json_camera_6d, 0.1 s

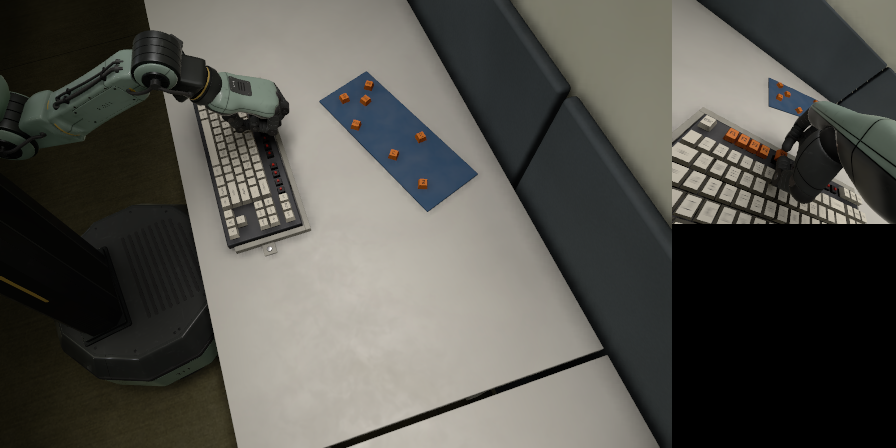R -145 -191 971, 5 44 90, 98 -20 4, 2, tips 22 40 129, 25 70 131, 8 53 78, -13 50 69. Camera 1620, -5 -44 -90
{"arm": {"position": [-0.145, -0.191, 0.971], "rotation": [-0.196, -0.878, 0.437, 0.979, -0.199, 0.039], "gripper": 0.002, "thumb": [0.022, 0.040, 0.129], "index": [0.025, 0.070, 0.131], "middle": [0.008, 0.053, 0.078], "ring": [-0.013, 0.050, 0.069]}}

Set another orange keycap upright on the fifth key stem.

{"arm": {"position": [-0.144, -0.188, 0.978], "rotation": [-0.188, -0.879, 0.438, 0.981, -0.192, 0.035], "gripper": 0.000, "thumb": [0.022, 0.041, 0.129], "index": [0.025, 0.069, 0.131], "middle": [0.008, 0.054, 0.078], "ring": [-0.013, 0.051, 0.069]}}
